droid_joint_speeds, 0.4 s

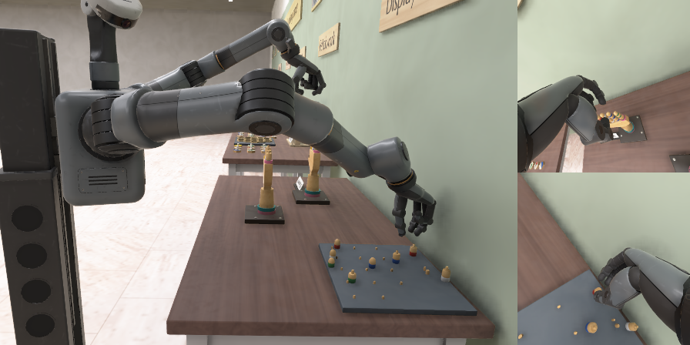R joints 93 59 -109 80 83 -32 43, 747 -256 818, 0 1 -100, 99 11 0, 21, tips 17 28 124, 25 65 125, 6 66 125, -13 40 66. L joints 98 65 -61 70 -98 85 -152, 659 195 1123, 0 0 -100, -100 -3 0, 14, tips 17 -25 107, 26 -68 110, 6 -44 75, -13 -40 67. Torso joints 511. Base. Camera 130 -974 1156, 29 93 -23, 96 -29 3

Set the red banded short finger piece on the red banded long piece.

[-0.09, -0.06, 0.05, -0.18, 0.13, 0.03, -0.20, 0.78, 0.000, 0.000, 0.000, 0.000, 0.000, 0.000, 0.000, 0.000, 0.000, 0.000, 0.000, 0.000, 0.00, 0.00, 0.00, 0.00, 0.00, 0.00, 0.00, 0.85, 0.000, 0.000, 0.000, 0.000, 0.000, 0.000, 0.000, 0.000, 0.000, 0.000, 0.000, 0.000, -0.001, 0.000, 0.000, 0.000]
